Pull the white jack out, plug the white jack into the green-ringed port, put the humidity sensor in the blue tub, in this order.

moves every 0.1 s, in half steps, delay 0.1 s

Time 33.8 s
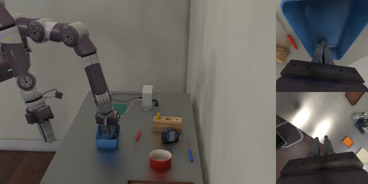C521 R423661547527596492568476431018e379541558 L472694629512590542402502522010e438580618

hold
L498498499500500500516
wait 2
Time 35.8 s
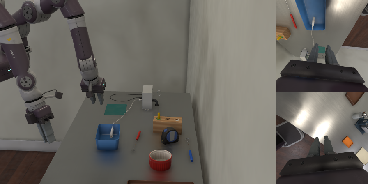C521 R423661547527596492568476431018e379541558 L457658633512590542402503522026e429542620

hold
hold
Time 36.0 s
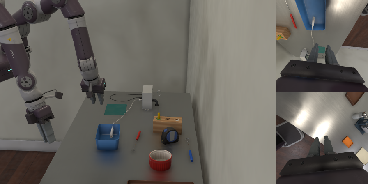C521 R423661547527596492568476431018e379541558 L458658633512590542402502522026e429542620

hold
hold
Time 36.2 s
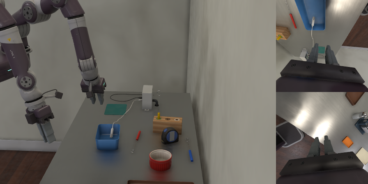C521 R423660547527596492568476431018e379541558 L457658633512590542402502522026e429542620

hold
hold
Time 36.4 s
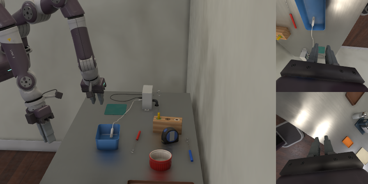C521 R423660547527596492568476431018e379541558 L457658633512590542402502522026e429542620

hold
hold
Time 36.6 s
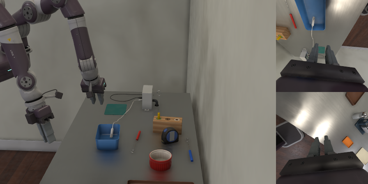C521 R423661547527596492568476431018e379541558 L458659633511590542402502522026e429542620

done
